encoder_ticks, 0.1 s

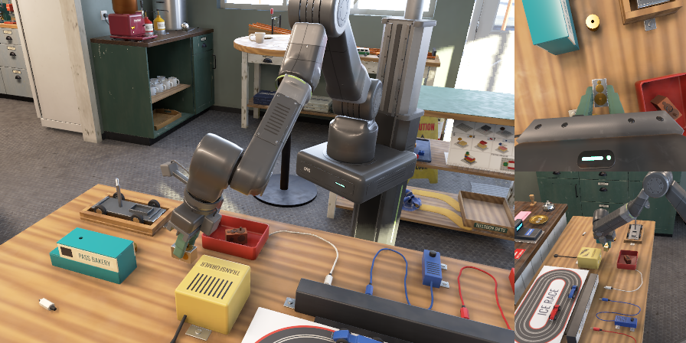R joints -19 61 66 -26 54 102, 702 81 58, 14 -32 -94, -92 -39 0, 23. Torso joints 487. Base. Camera 1031 675 547, -59 -68 -43, -76 65 2
1827,2737,2804,1755,2666,3208,23,487,0,0,2048

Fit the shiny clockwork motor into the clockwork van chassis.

1844,2679,2810,1767,2701,3153,10,487,0,0,2048
